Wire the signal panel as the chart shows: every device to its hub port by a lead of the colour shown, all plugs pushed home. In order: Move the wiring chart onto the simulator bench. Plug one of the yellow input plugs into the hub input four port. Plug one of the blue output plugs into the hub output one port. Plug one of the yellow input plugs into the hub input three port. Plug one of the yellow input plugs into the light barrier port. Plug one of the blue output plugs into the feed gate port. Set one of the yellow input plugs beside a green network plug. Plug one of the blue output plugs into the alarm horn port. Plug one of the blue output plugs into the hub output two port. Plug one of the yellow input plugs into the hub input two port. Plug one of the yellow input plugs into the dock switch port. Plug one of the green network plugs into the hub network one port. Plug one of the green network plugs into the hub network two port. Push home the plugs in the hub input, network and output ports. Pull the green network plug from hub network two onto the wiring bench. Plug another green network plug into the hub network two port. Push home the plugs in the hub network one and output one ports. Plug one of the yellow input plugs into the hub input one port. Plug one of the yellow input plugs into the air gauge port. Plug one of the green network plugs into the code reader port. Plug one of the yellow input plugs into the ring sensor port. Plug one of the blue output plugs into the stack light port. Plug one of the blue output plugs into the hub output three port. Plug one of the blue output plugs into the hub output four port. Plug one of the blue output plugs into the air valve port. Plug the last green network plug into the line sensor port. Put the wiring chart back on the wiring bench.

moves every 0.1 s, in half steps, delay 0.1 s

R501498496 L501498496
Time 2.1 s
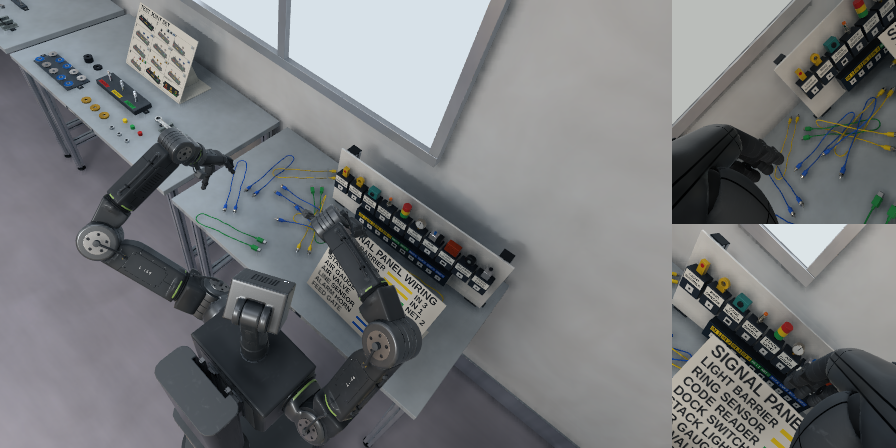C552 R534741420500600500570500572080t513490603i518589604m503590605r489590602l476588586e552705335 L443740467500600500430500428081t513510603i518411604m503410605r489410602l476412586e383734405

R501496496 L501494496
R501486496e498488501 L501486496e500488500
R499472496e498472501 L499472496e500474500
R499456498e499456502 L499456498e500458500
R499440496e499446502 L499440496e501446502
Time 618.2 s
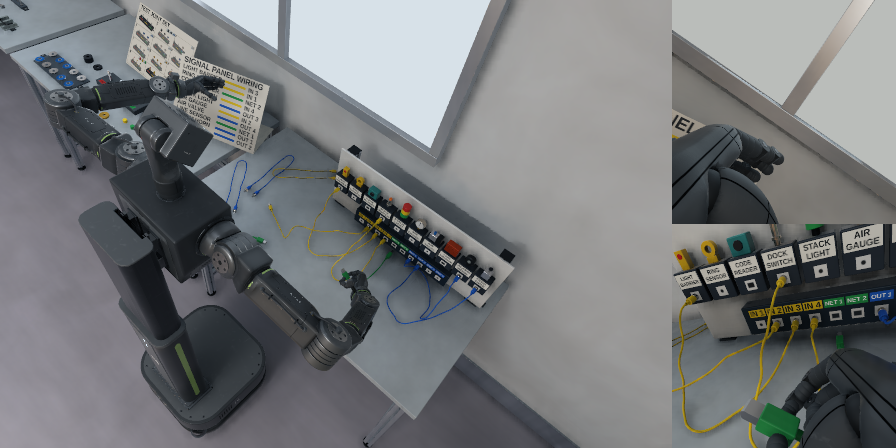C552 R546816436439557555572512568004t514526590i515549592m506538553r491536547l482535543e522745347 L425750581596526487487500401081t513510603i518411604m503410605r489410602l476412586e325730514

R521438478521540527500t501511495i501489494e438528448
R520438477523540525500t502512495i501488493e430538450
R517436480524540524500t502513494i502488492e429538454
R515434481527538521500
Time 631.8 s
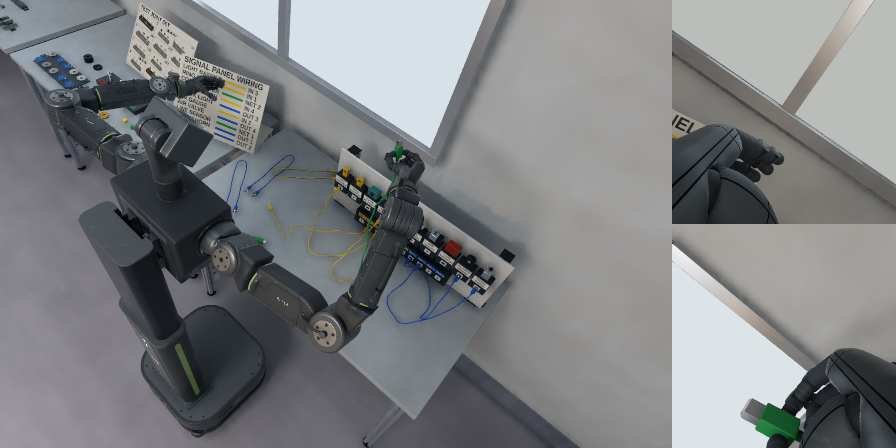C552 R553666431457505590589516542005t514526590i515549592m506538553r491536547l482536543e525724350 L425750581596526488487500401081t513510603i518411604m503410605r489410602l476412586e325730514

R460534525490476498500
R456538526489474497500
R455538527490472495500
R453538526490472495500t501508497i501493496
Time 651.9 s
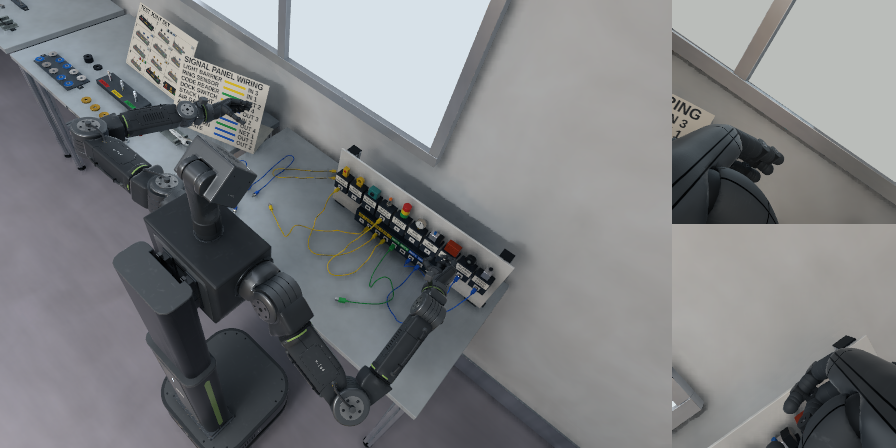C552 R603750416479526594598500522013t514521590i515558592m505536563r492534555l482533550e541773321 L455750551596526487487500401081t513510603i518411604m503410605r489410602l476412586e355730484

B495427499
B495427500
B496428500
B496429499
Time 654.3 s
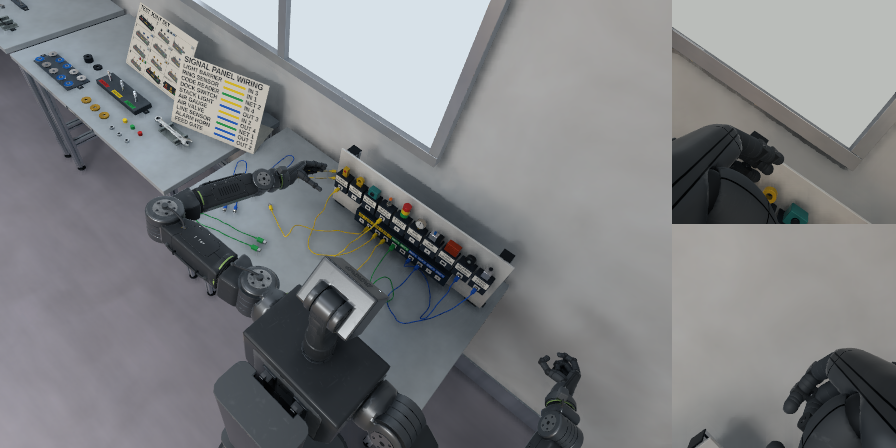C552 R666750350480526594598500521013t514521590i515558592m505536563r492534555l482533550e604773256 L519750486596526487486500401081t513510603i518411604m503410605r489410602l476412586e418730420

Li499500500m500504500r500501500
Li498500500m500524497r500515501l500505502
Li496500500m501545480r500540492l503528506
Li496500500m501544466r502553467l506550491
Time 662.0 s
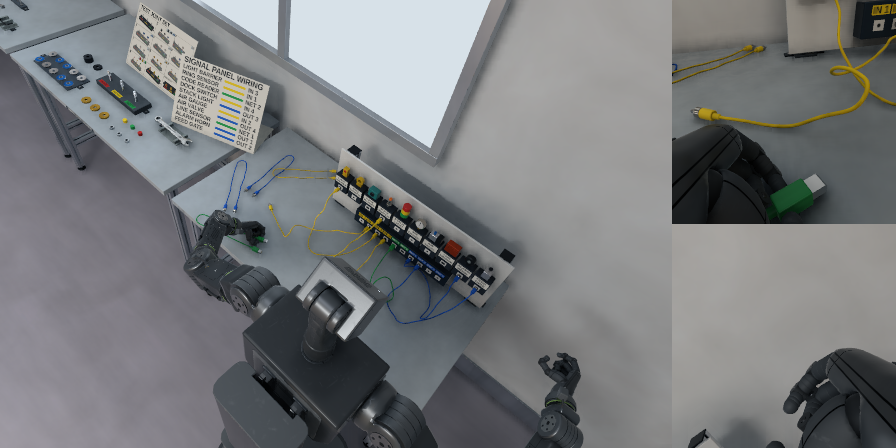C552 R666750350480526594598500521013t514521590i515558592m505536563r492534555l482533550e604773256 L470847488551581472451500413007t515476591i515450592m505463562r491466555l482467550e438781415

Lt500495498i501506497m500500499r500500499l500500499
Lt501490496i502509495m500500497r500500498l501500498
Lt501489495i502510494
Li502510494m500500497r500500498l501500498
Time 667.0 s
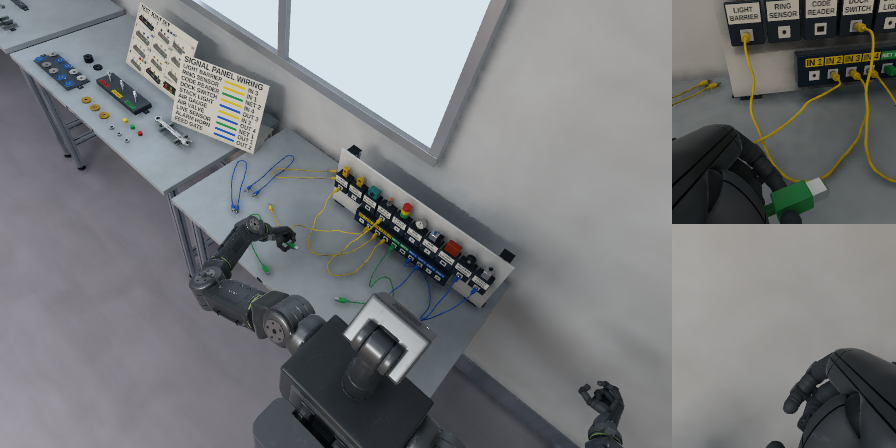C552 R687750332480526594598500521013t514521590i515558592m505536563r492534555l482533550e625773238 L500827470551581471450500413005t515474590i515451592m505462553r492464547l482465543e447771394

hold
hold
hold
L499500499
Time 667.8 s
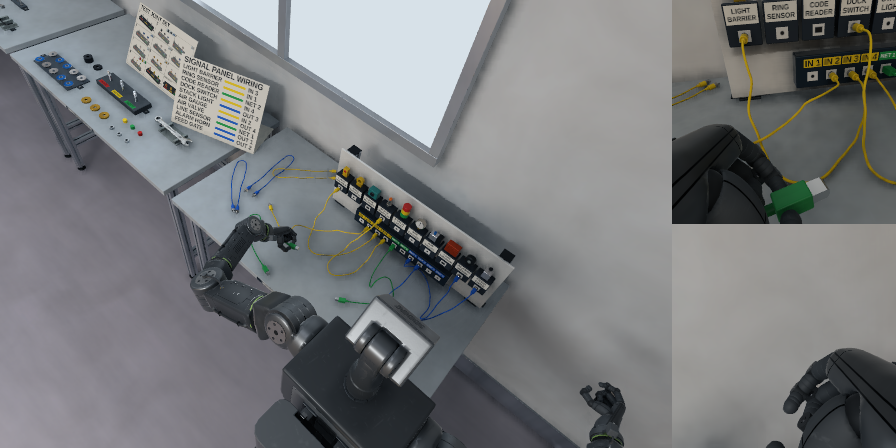C552 R687750332480526594598500521013t514521590i515558592m505536563r492534555l482533550e625773238 L500826469551581471450500413005t515474590i515451592m505462553r492464547l482465543e447771394

L598478471501458501500
L606476465501456501500t500493497i501507497e472430520
L614478461501456499500t500492497e491476508
L615480460502458496500t501491496i502508496m500500499e518548481
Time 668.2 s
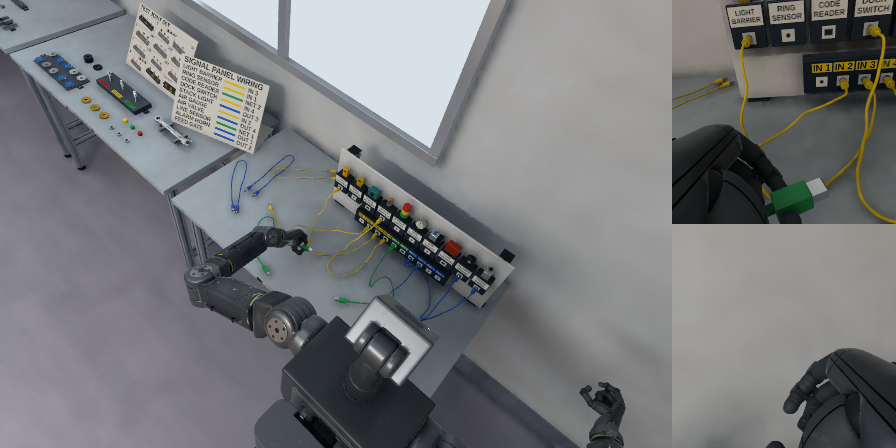C552 R687750332480526594598500521013t514521590i515558592m505536563r492534555l482533550e625773238 L513824466553583482469499405005t514474590i515451592m505462553r492464547l482465543e443765394

L618482463502456496500t501490495i502510494
L619484467504450499500t501489495i502511494
L622488470504446502500
L627490470504444502500t502489495
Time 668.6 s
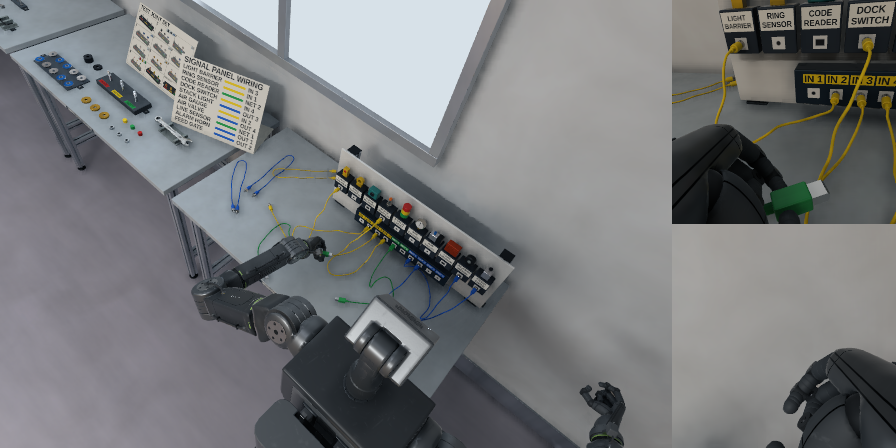C552 R687750332480526594598500521013t514521590i515558592m505536563r492534555l482533550e625773238 L531823460556583494491499400005t513474590i515451592m505462553r492464547l482465543e448776389

L629492469504444502500
L632492466503444500500
L630494465501446501500e676584467
L632496464501446501500e678564470
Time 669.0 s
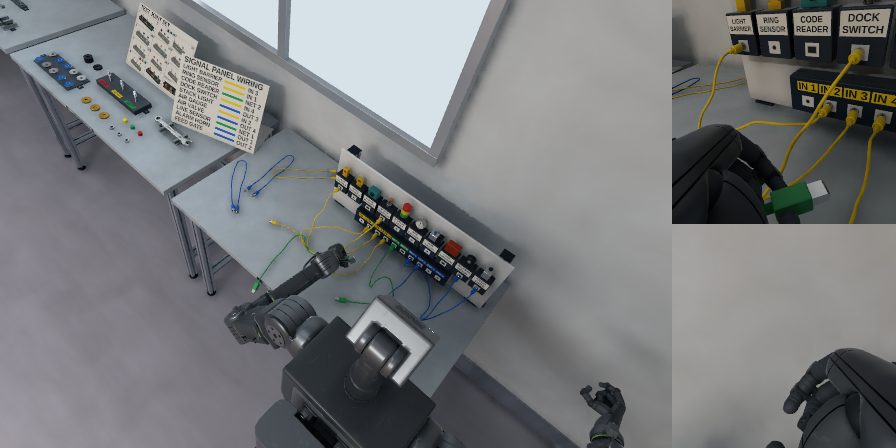C552 R687750332480526594598500521013t514521590i515558592m505536563r492534555l482533550e625773238 L551822456555583511520500402005t514474590i515451592m505462552r492464547l482465543e469797382

L632502464500446503500e680544474
L629508463500446503500
L629516463500448503500
L628524465500448503500e682494459
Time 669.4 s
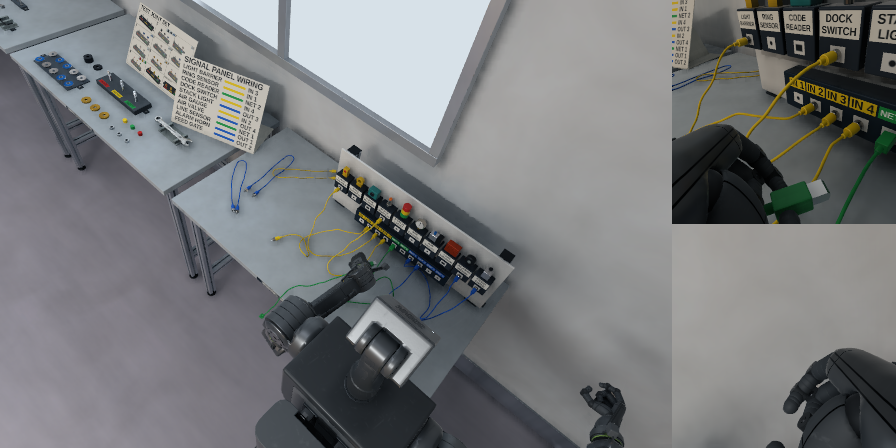C552 R687750332480526594598500521013t514521590i515558592m505536563r492534555l482533550e625773238 L570823451549584525547500412005t514474590i515451592m505462552r492464547l482465543e496806378

L622528470500450503500e680478455
L608532485500452503500e669464468
L583534511500460503500e632456502
L543532556501472501500e573456553
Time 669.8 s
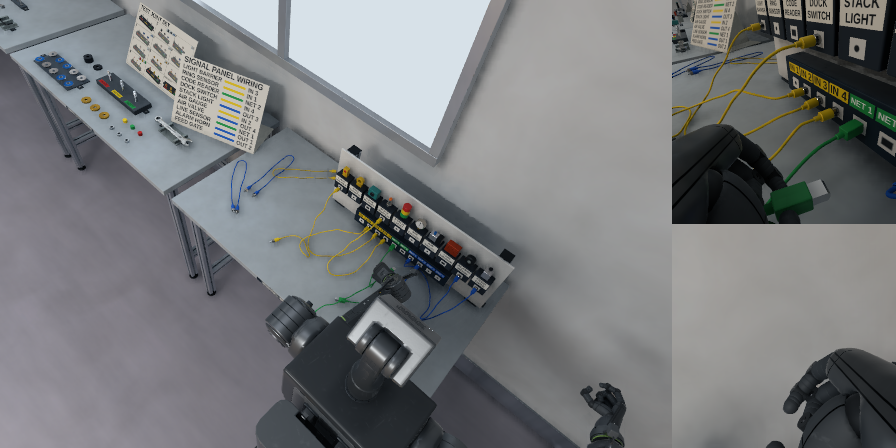C552 R688750331480526594598500521013t514521590i515558592m505536563r492534555l482533550e625773238 L588828448539584537568500427005t514474590i515452592m505462552r492464547l482465543e523804372

L513528586e530460586
L503524592500494500500e514460590
L508520577e516460577
L514514554
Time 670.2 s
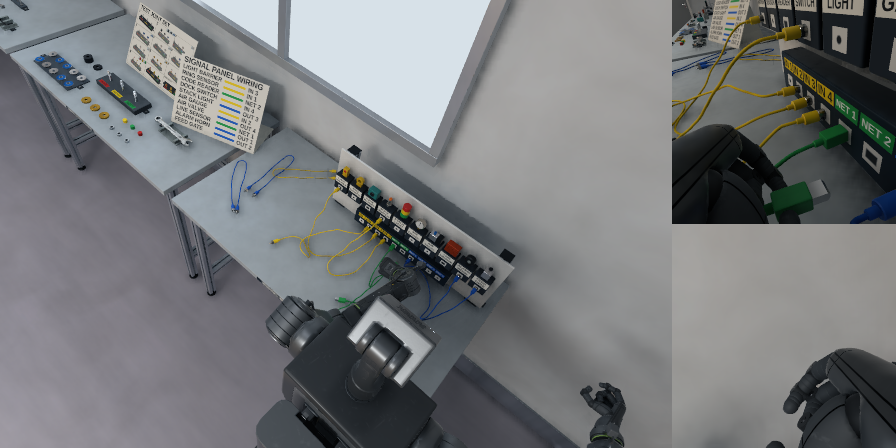C552 R687750332480526594598500521013t514521590i515558592m505536563r492534555l482533550e625773238 L593832460535584541575501434004t514474590i515452592m505462552r492464547l482465543e532798381

L515508535
L510504520
Lt502490496
Lt501493497i501508496
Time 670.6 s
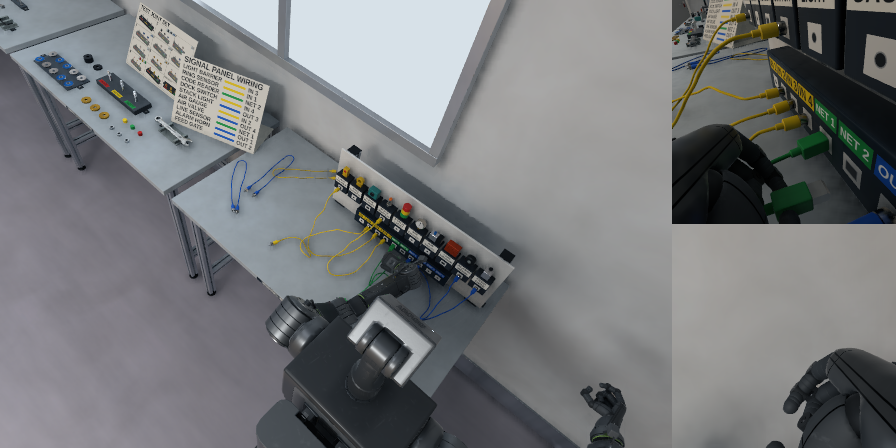C552 R688750331480526594598500521013t514521590i515558592m505536563r492534555l482533550e625773238 L595834465535584541575501434005t514474590i515452592m505462552r492464547l482465543e535793387

Lt501495498i501506497
hold
Lt501494498m500500501
Lr500500501
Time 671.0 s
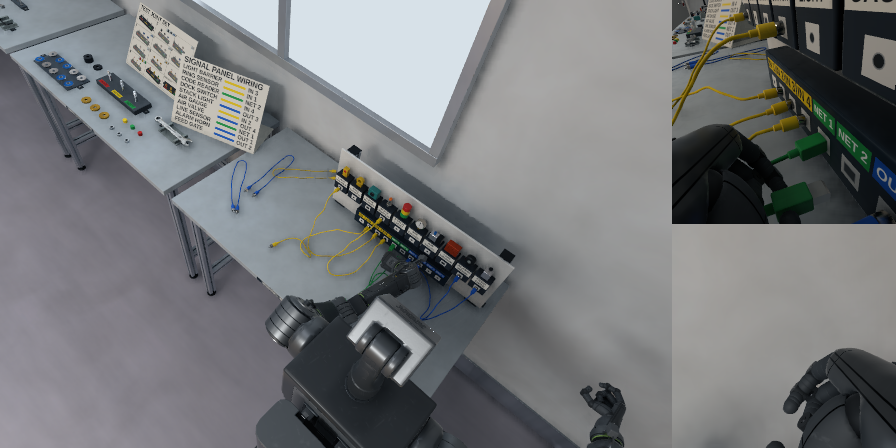C552 R687750332480526594598500521013t514521590i515558592m505536563r492534555l482533550e625773238 L595834466535584540575501434005t514474590i515451592m505462552r492464547l482465543e536793388

hold
L499500501
hold
hold
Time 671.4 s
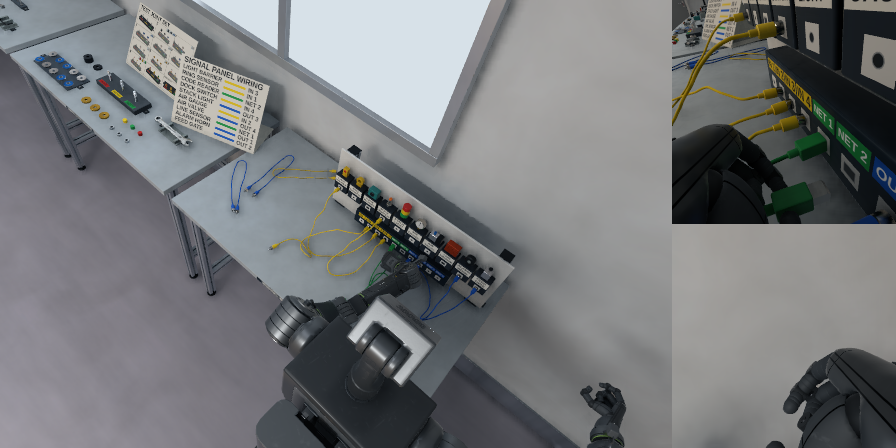C552 R688750332480526594598500521013t514521590i515558592m505536563r492534555l482533550e625773238 L595834466535584540575501434005t514474591i515451592m505462553r492464548l482465543e536792388

hold
L497498500
hold
hold
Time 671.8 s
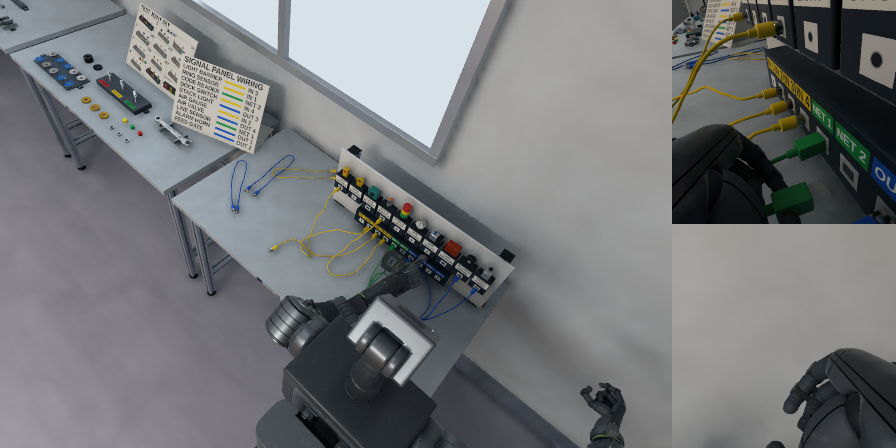C552 R688750332480526594598500521013t514521590i515558592m505536563r492534555l482533550e625773238 L596834466535584540575501434005t514474591i515451592m505462553r492464548l482465543e536792388

hold
hold
hold
hold
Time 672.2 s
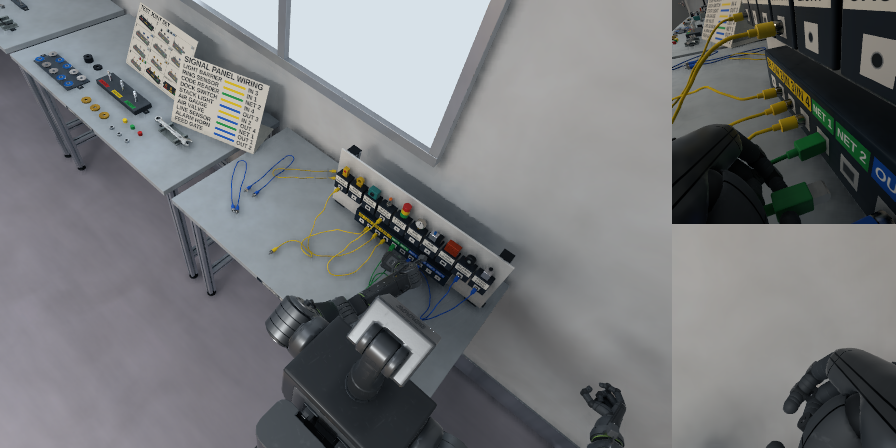C552 R688750332480526594598500521013t514521590i515558592m505536563r492534555l482533550e625773238 L595834466535584540575501434005t514474591i515451592m505462553r492464548l482465543e536792388

hold
L504500513502494496500
L507500526502490493500
L507500526502490493500
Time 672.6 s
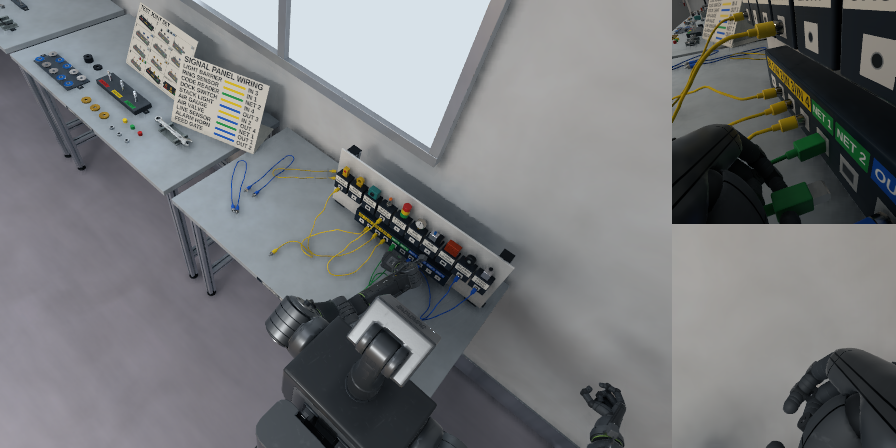C552 R687750332480526594598500521013t514521590i515558592m505536563r492534555l482533550e625773238 L596834467535584541575500434005t514474591i515451592m505462553r492464548l482465543e536792388

Li501507497e512480519
Li501506497
hold
hold
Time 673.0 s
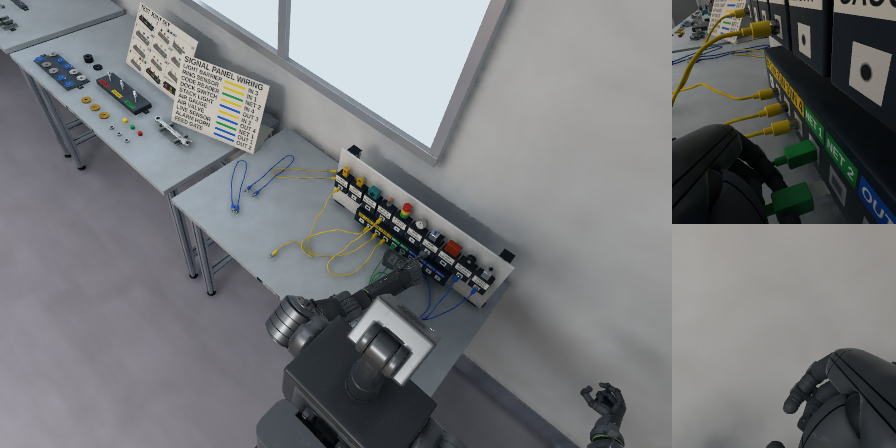C552 R688750332480526594598500521013t514521590i515558592m505536563r492534555l482533550e625773238 L597834469536583543578499437005t514474591i515451593m505462553r492464548l482465543e539789391

hold
hold
hold
hold
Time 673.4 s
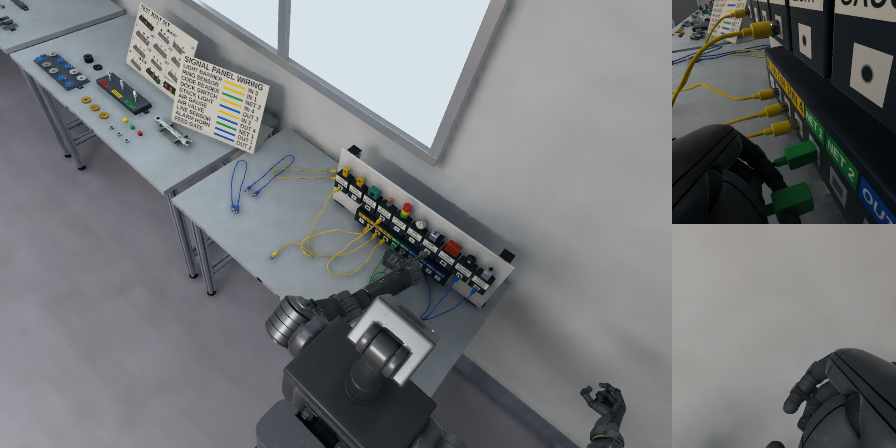C552 R688750332480526594598500521013t514521590i515558592m505536563r492534555l482533550e625773238 L597834469536583543578499437005t514474591i515451593m505462553r492464548l482465543e539789391

hold
hold
hold
hold
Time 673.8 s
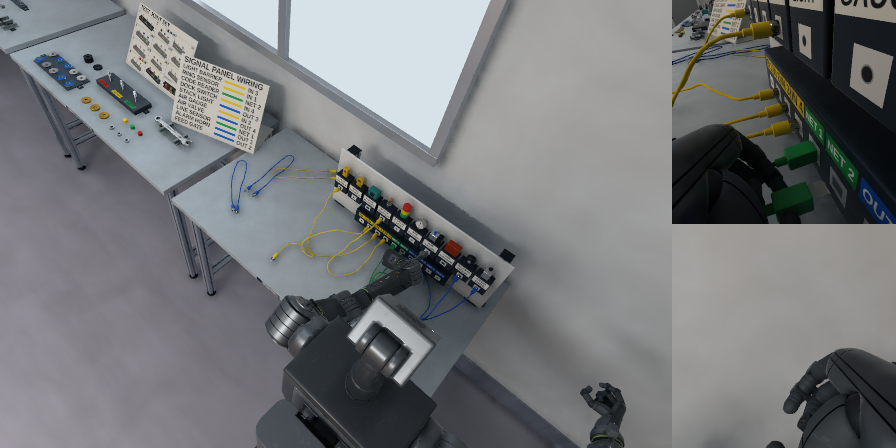C552 R687750332480526594598500521013t514521590i515558592m505536563r492534555l482533550e625773238 L597834469536583543578499437005t514474591i515451593m505462553r492464548l482465543e539789391

hold
hold
L499498501501498501500
L503498503
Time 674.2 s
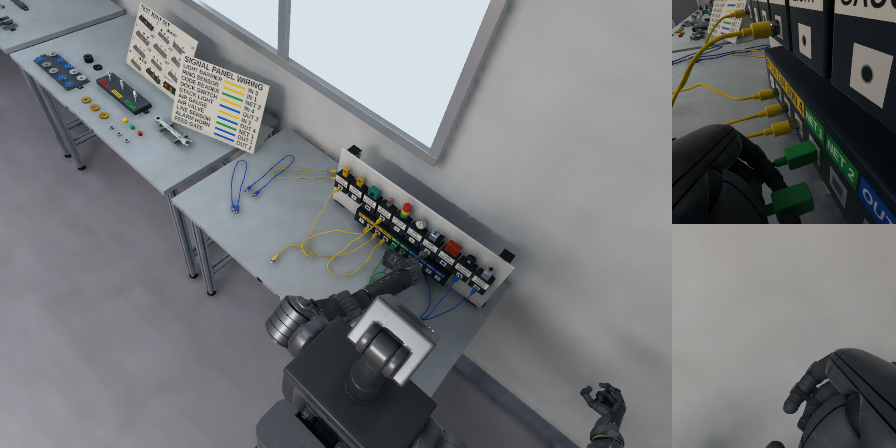C552 R688750332480526594598500521013t514521590i515558592m505536563r492534555l482533550e625773238 L597834469536583543578499437005t514474591i515451593m505462553r492464548l482465543e539789391

L505498506
L507500507500500503500
L507500510
L505498509
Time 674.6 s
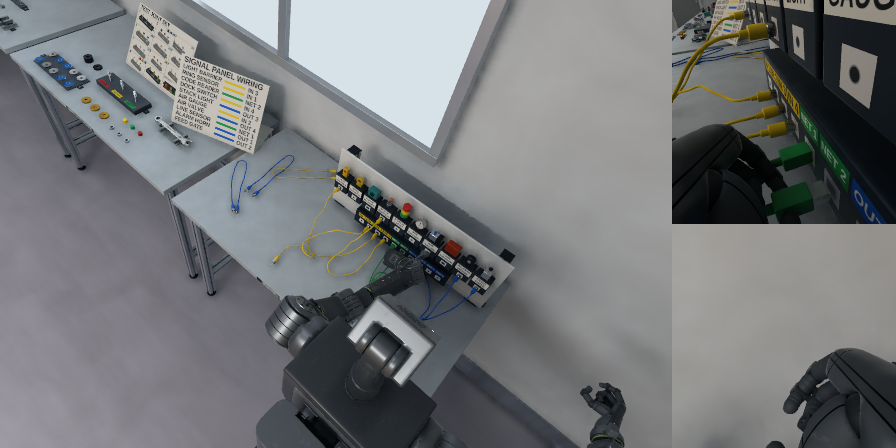C552 R688750332480526594598500521013t514521590i515558592m505536563r492534555l482533550e625773238 L598834470534583543578500438005t514474591i515451593m505462553r492464548l482465543e540787392

L504498507500500500500
hold
hold
Lt502493497i502507496
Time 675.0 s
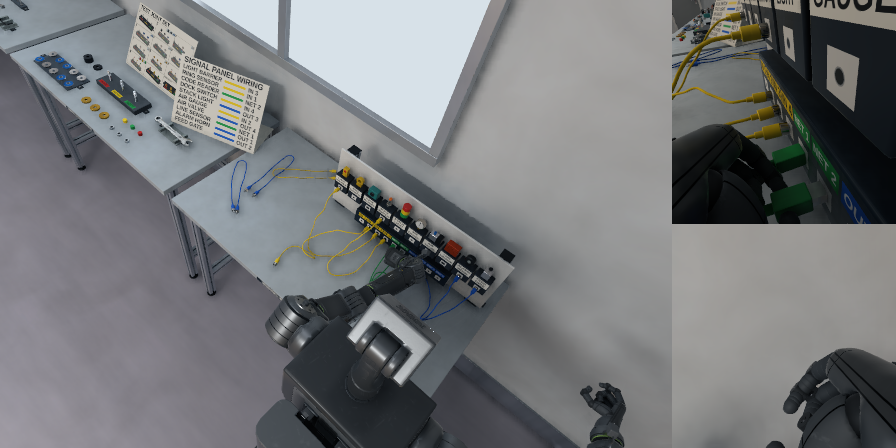C552 R687750332480526594598500521013t514521590i515558592m505536563r492534555l482533550e625773238 L599834471534583543578500438005t513474590i515451593m505462553r492464548l482465543e542785393

Lt502492497i502508495r500500499
Lt502491497i502509495m500500499
Lt502490496i501510494
Lt502489495i501511493
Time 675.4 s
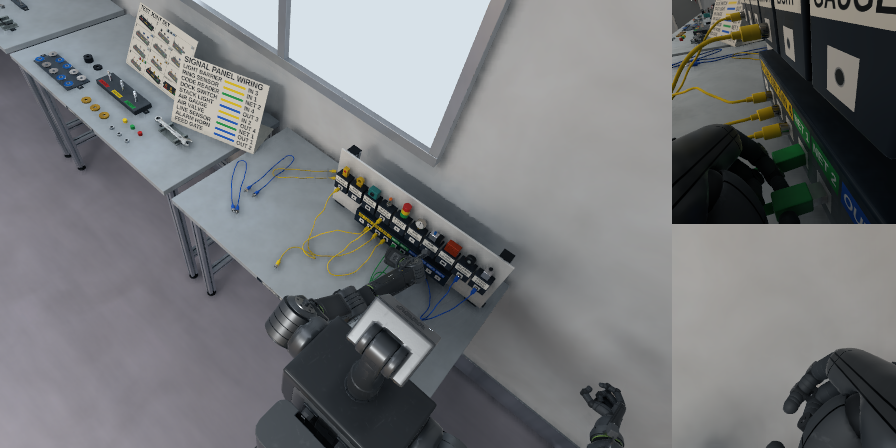C552 R687750332480526594598500521013t514521590i515558592m505536563r492534555l482533550e625773238 L599834471534583543578500438005t513474590i516451592m505462553r492464547l482465543e542785393

Li502512493
hold
hold
hold
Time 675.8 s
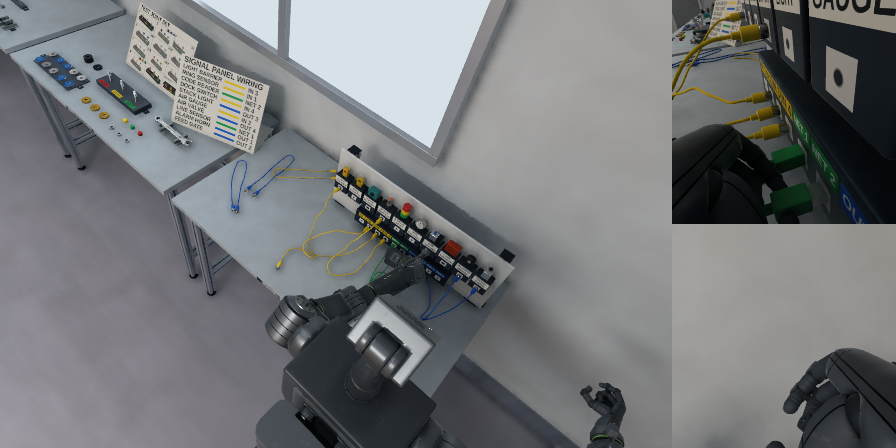C552 R687750332480526594598500521013t514521590i515558592m505536563r492534555l482533550e625773238 L599834471534583543578500438005t513474590i515451593m505462552r492464547l482465543e542785393

hold
L500498497500498500500t503486494i503514492e504492507
L503496497500496500500t504480489i504519486m500500501e508486512
L506496497t504479488i505520485e509482513
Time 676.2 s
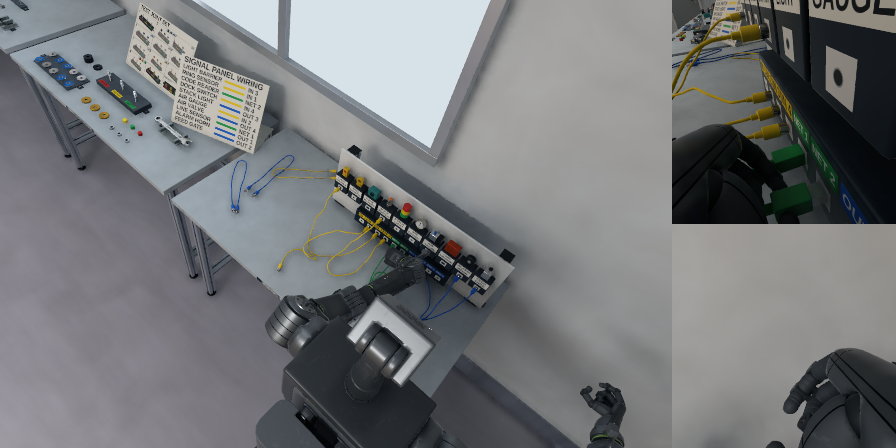C552 R687750332480526594598500521013t514521590i515558592m505536563r492534555l482533550e625773238 L599834471534583544578500438004t513474591i515451593m505462552r492464547l482465543e542785393

L506498500t504479487i505521484e512482513
L508498503t504479487e515480511
L510498505m500500499e518478511
L511498506e521476511
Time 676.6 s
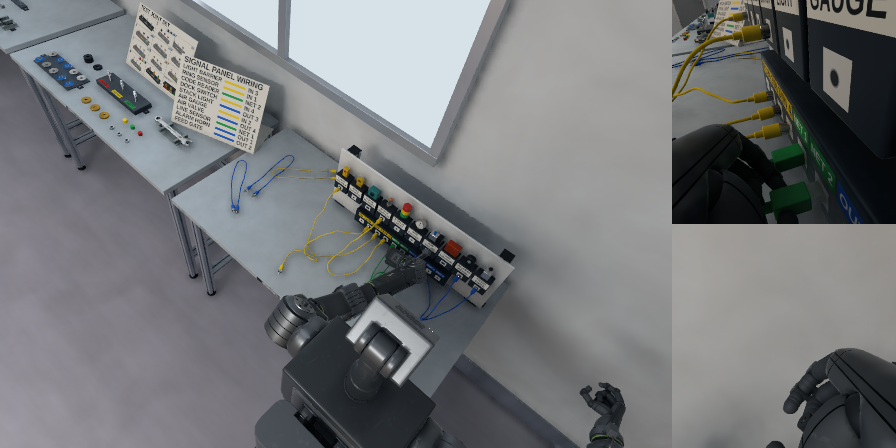C552 R687750332480526594598500521013t514521590i515558592m505536563r492534555l482533550e625773238 L599834471533583544579500439004t512473590i515450593m505462553r492464547l482465543e543783395

L512498508e521472511
L514498509e522470512
L514498509t505479487i505523483
L515496511
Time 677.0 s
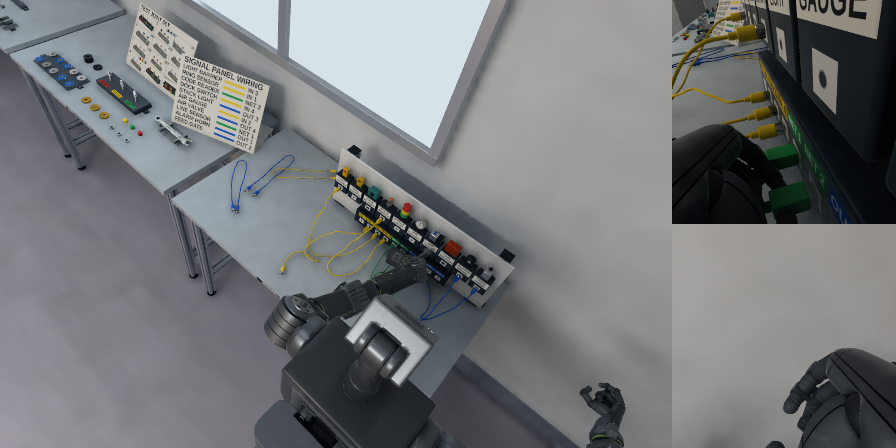C552 R687750331480526594598500521013t514521590i515558592m505536563r492534555l482533550e625773238 L600834472533583544580500439003t512472590i515450593m505462552r492464547l482465543e545780396

L514496512
L514498512
hold
hold
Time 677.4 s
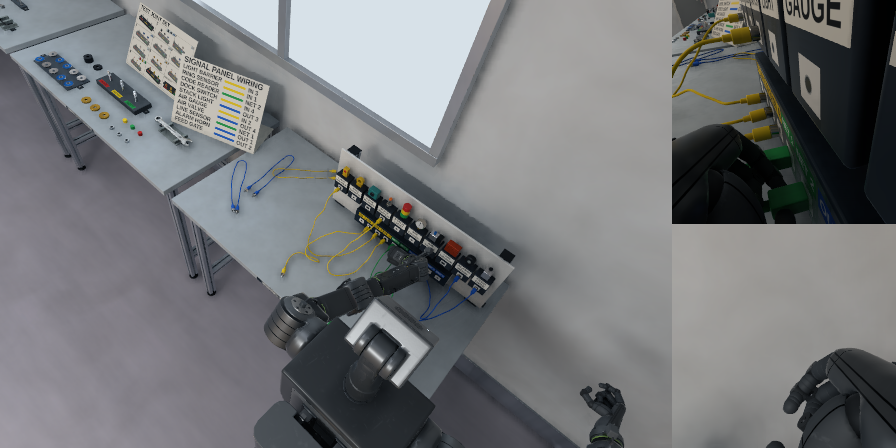C552 R687750331480526594598500521013t514521590i515558592m505536563r492534555l482533550e625773238 L601834473533583544580501440003t511471590i515450594m505462552r492464547l482465543e547777397

hold
hold
hold
hold
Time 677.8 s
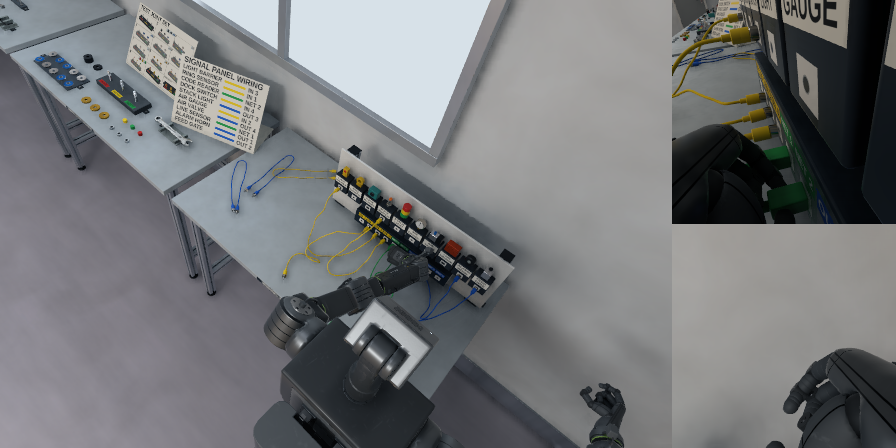C552 R687750331480526594598500521013t514521590i515558592m505536563r492534555l482533550e625773238 L601834473533583544580500440003t511471590i515450594m505462552r492464547l482465543e548776398

hold
hold
hold
hold
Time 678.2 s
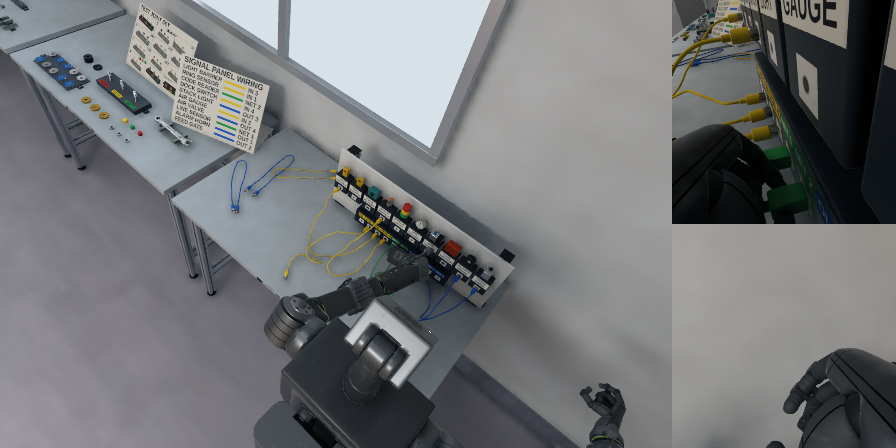C552 R687750331480526594598500521013t514521590i515558592m505536563r492534555l482533550e625773238 L601834473533583544580500440003t511471590i515450594m505462552r492464547l482465543e548776398

hold
hold
hold
Li506524482
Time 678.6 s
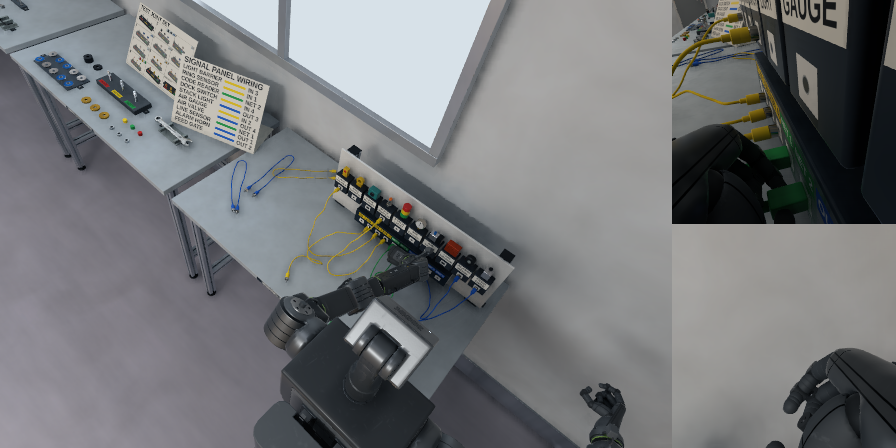C552 R687750331480526594598500521013t514521590i515558592m505536563r492534555l482533550e625773238 L601834473533583544580500440003t511471590i515450594m505462552r492464547l482465543e548776398

L507498505500500500500t506482490i505521485m500500501r499500501l500500501
L506498503t505492496i503511492m500501505r499500503l501502502
L504498502t504502500i501499497m500501507r500502506l500501504
L501500501t503505501i499495498m500499506r500502506l500501506
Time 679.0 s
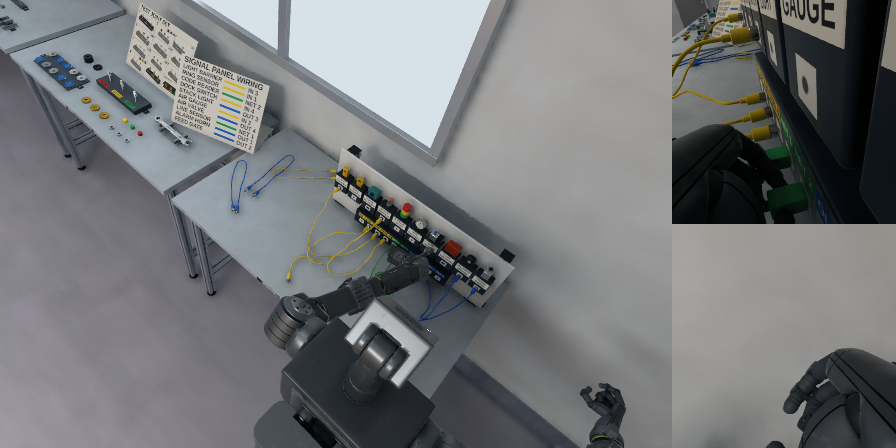C552 R687750331480526594598500521013t514521590i515558592m505536563r492534555l482533550e625773238 L601834473533584544580500440002t511471590i516449594m505463555r491464549l482466544e548776398

L499500499t504507501i497495498m500500503r500502506
L494500497t505508502m500500503r500501504
Lt505509502i499496499m500500503r500500504
Lt505510502i499496500m500500504
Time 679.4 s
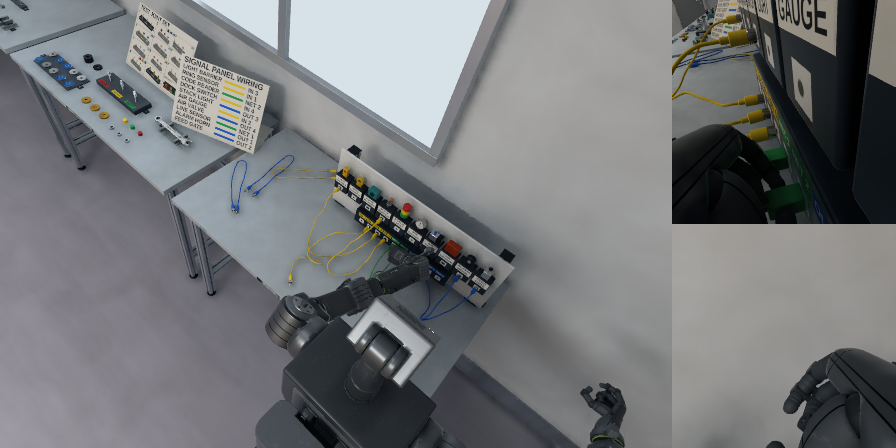C552 R688750331480526594598500521013t514521590i515558592m505536563r492534555l482533550e625773238 L602833473533583544579501439004t513471589i515446591m505463560r492467555l482467550e547777398

Lt505510502m500500504
L497500497t504511502
L495484491t501504501i500500501m500500501r500500499
L489468483t500501500i500502500m500500499l501500499
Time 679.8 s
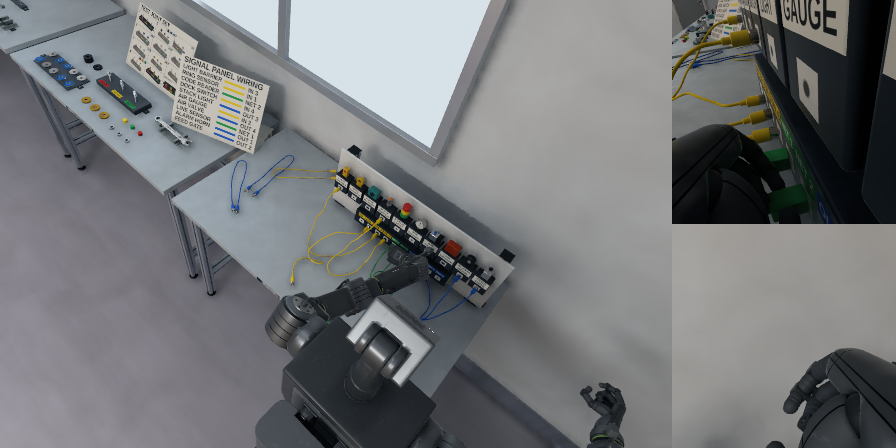C552 R687750332480526594598500521013t514521590i515558592m505536563r492534555l482533550e625773238 L601833473533584544579501439006t515473589i515446590m506464563r491466557l482467550e546778397

L477454456499502499500t499501500i500501500r500500498l501500500e452570462
L455452438500500500500t499503500i500498500r500500499e456590416
L439458434t499505501i499495501e468588394
L434470446e482566397
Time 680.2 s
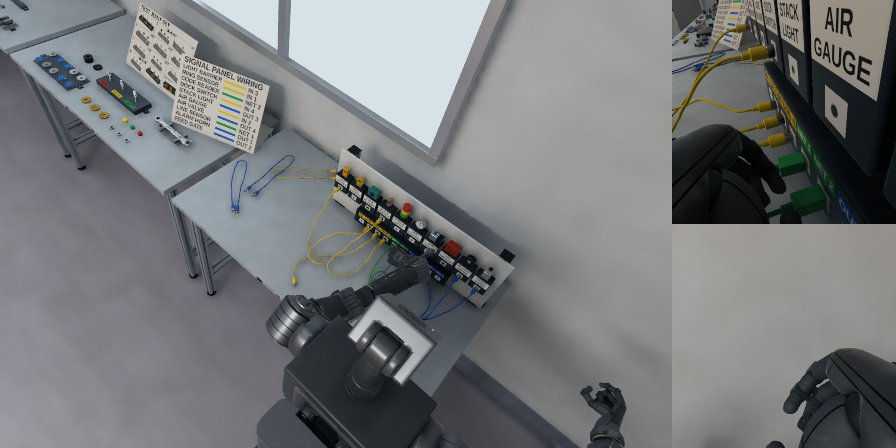C552 R688750332480526594598500521013t514521590i515558592m505536563r492534555l482533550e625773238 L599827467534584543578500438008t515476590i515446591m506464562r492467555l482467549e540787393

L448482466e492538429
hold
L483498494
hold
